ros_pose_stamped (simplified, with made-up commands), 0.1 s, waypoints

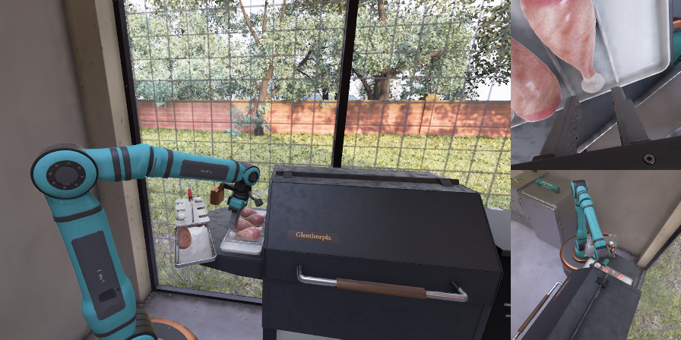R 438 189 913, -26 1 -97, -49 -86 12, 33. Base. Camera 303 -665 1380, 25 93 -26, 97 -26 1
pose: {position: {x: 0.4375, y: 0.1885, z: 0.9126}, orientation: {x: 0.957, y: -0.260, z: -0.126, w: 0.028}}
gripper: {position: 0.0328}
base: {forward: 0.0000, left: 0.0000, turn_left: 0.000}

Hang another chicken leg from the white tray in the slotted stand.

pose: {position: {x: 0.4342, y: 0.1894, z: 0.8874}, orientation: {x: 0.957, y: -0.260, z: -0.127, w: 0.028}}
base: {forward: -0.0002, left: 0.0002, turn_left: 0.000}
